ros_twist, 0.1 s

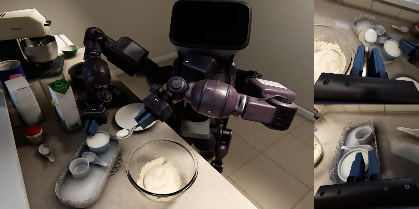R 695 -426 73, 97 5 -24, 1 -99 -17, 11. L 720 -205 179, 68 -61 -41, -66 -75 1, 15. Camera 1263 -44 680, -78 -15 -60, -19 98 -1

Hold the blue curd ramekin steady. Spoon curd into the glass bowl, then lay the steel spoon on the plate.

right_twist: {linear: {x: 0.000, y: -0.001, z: 0.000}, angular: {x: 0.00, y: 0.00, z: 0.00}}
right_gripper: {position: 0.010}
left_twist: {linear: {x: 0.061, y: 0.167, z: 0.006}, angular: {x: 0.20, y: 0.26, z: 0.33}}
left_gripper: {position: 0.000}
